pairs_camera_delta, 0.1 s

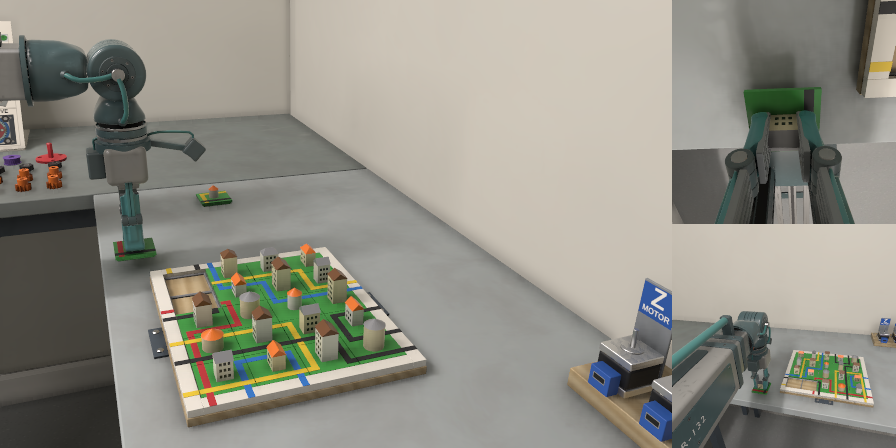R -283 16 889, -2 93 38, 36 36 -86, 18. Base. Camera 404, 2 -93 -38

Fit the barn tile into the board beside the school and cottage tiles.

position x=+7 y=-38 z=-24 rotation rx=+0.1 ry=-5.1 rz=-2.1 grip=-18 | base forward=+0 left=+0 turn_left=+0.0
